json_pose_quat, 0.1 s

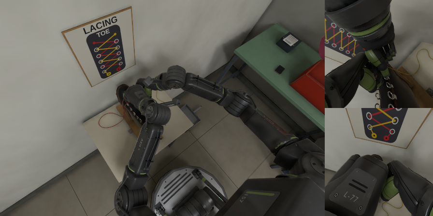R 598 -24 167, -11 49 -86, 99 -6 -16, 0, tips 17 34 106, 19 52 108, 6 43 74, -10 40 66, -21 39 60. L 605 -2 175, 33 16 -93, -93 22 -29, 0, tips 18 -37 107, 19 -53 108, 6 -44 65, -10 -42 58, -22 -41 52. Base. Camera 314 154 800, 27 -34 -90, -62 -78 11
{"right": {"position": [0.598, -0.024, 0.167], "rotation": [0.227, -0.717, -0.647, -0.127], "gripper": 0.000, "thumb": [0.017, 0.034, 0.106], "index": [0.019, 0.052, 0.108], "middle": [0.006, 0.043, 0.074], "ring": [-0.010, 0.040, 0.066], "little": [-0.021, 0.039, 0.060]}, "left": {"position": [0.605, -0.002, 0.175], "rotation": [0.181, -0.624, 0.759, -0.042], "gripper": 0.000, "thumb": [0.018, -0.037, 0.107], "index": [0.019, -0.053, 0.108], "middle": [0.006, -0.044, 0.065], "ring": [-0.010, -0.042, 0.058], "little": [-0.022, -0.041, 0.052]}, "base": [0.000, 0.000, 0.000]}

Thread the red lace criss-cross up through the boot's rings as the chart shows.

{"right": {"thumb": [0.017, 0.038, 0.105], "index": [0.019, 0.050, 0.106], "middle": [0.006, 0.043, 0.072], "ring": [-0.010, 0.040, 0.064], "little": [-0.021, 0.039, 0.057]}, "left": {"position": [0.605, -0.003, 0.175], "rotation": [0.182, -0.623, 0.759, -0.041], "thumb": [0.018, -0.041, 0.104], "index": [0.019, -0.049, 0.106], "little": [-0.021, -0.041, 0.052]}}
